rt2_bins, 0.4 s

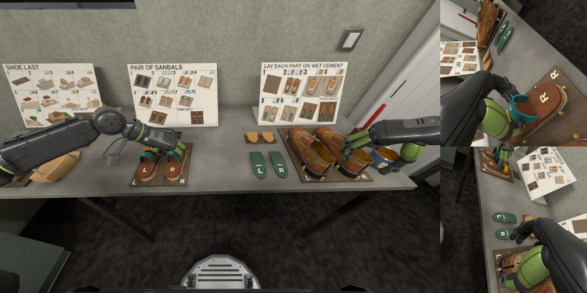R 323 -357 1105, 1 1 -100, 58 82 1, 61, tips 15 8 124, 24 85 125, 7 85 125, -10 40 66, -22 40 59. L 462 179 977, 31 0 -95, -2 100 0, 38, tips 14 -20 124, 24 -74 125, 6 -73 125, -10 -43 56, -22 -42 51. Base. Head 0 46. Camera 101 -1 1392, 69 0 -72, 0 -100 0

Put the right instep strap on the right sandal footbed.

0 128 128 128 128 128 128 92 128 128 128 128 128 128 128 128 128 128 128 128 128 128 128 129 127 127 128 128 130 193 128 128 128 128 128 128 128 128 128 128 128 128 128 128 128 128 128 128 128 128
